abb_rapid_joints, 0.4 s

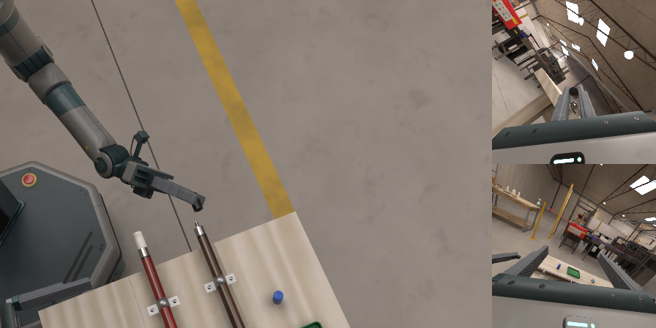R joints 35 79 -49 140 -7 -16 -118, 548 -215 314, 74 67 -7, 65 -68 33, 128. L joints -10 14 -26 101 -135 -30 26, 564 139 35, 93 -15 32, -36 -36 86, 20. Torso joints 765. Camera 845 -339 1444, -14 39 -91, 92 38 2
T_ROB_R: MoveAbsJ [34.6,78.5,-49.0,139.9,-7.2,-15.8,-118.3], vmax, fine, tool0;
T_ROB_R: g_MoveTo 128.0;
T_ROB_L: MoveAbsJ [-10.3,14.0,-26.0,100.8,-135.1,-29.8,26.4], vmax, fine, tool0;
T_ROB_L: g_MoveTo 19.9;
Set_torso [765.3];

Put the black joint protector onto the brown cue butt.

T_ROB_L: MoveAbsJ [-10.2,13.7,-26.4,100.1,-135.3,-30.7,26.6], vmax, fine, tool0;
T_ROB_L: g_MoveTo 0.3;
